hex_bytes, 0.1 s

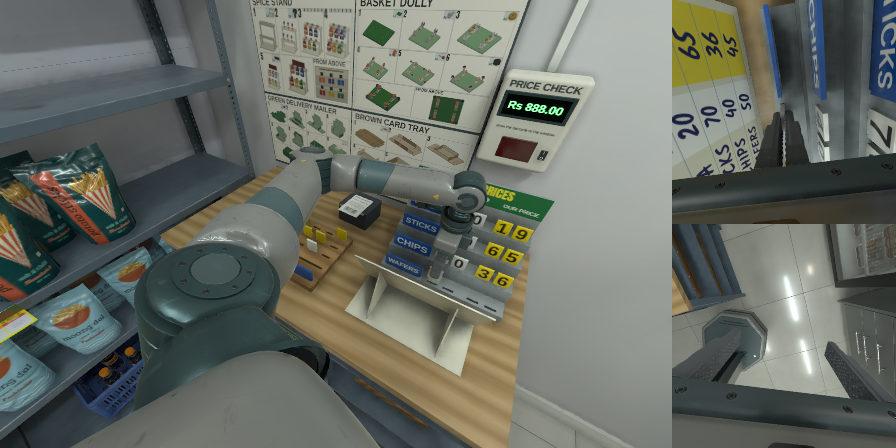R 550 288 -197, 0 100 0, 54 0 -84, 128. L 270 562 454, 0 100 0, 54 0 84, 5. Base. Head 57 41. Camera 639, 0 65 76, 100 0 0

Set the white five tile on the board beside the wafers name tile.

8008008008008008000007FD803837800800800FFF800800800800800
